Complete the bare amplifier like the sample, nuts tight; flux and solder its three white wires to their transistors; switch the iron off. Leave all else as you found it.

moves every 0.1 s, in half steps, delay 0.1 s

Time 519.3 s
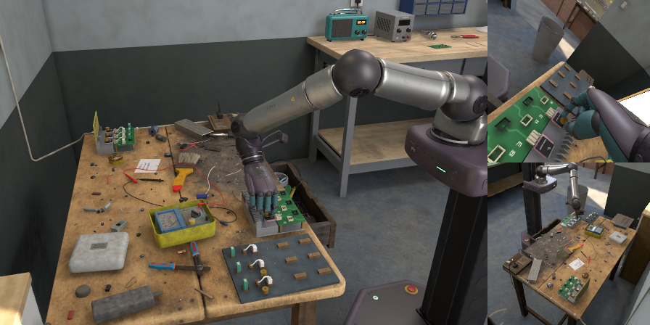C528 R511664493500600500536500407000t508539624i524556625m507544573r490541566l479540559e559564477

Ri496490496
Rt510509497i497490496
Rt509510496i497489496
hold
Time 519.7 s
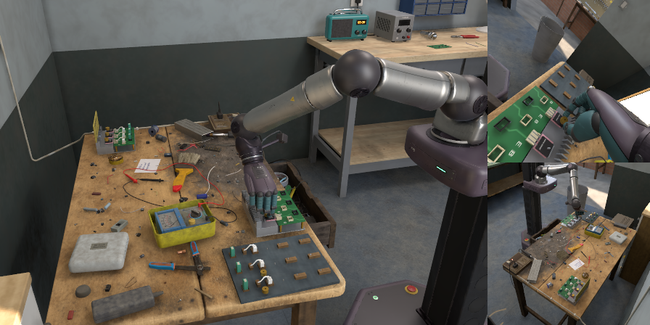C528 R511664493500600500536500407000t511537624i519558625m507544573r490541566l479540559e559564477

Rt504497500i498502500
Rt503494500i499505500
Rt503494500i499506500
Rt499496500i502504500
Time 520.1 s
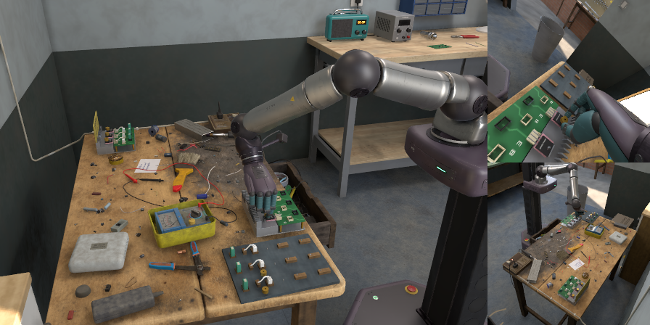C528 R511664494500600500536500407006t515532623i515562625m507544573r490541566l479540559e559564478

Rt493499500i507501500
Rt488503500i511497500
Rt488506500i510494500
Rt494507500i505493499
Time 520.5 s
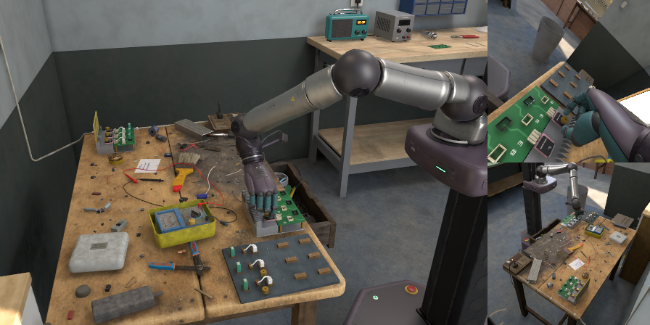C528 R511664494500600500536500407007t506531624i525562625m507544573r490541566l479540559e559564478

Rt503510499i499491498
Rt509512499i495488497
Rt509511498i494488496
Rt509505499i495492497
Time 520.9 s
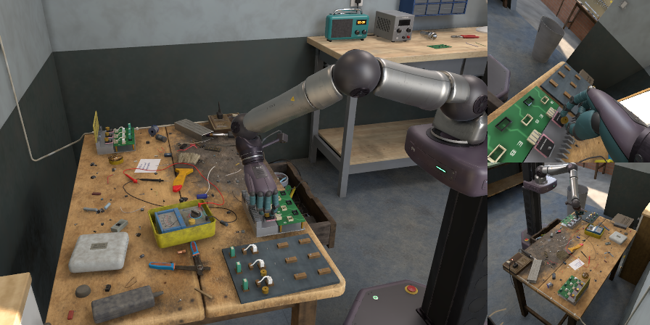C528 R512664493500600500536500407000t506541623i526555625m507544573r490541566l479540559e559564477

hold
Rt510506498
Ri497491496
Rt510507497i496491496
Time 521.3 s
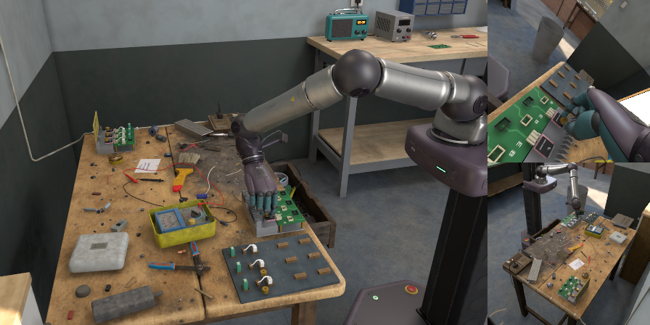C528 R511664493500600500536500407000t508539623i523557625m507544573r490541566l479540559e559564477

Rt510508497i495490496
Rt510509496
Rt509510496
hold
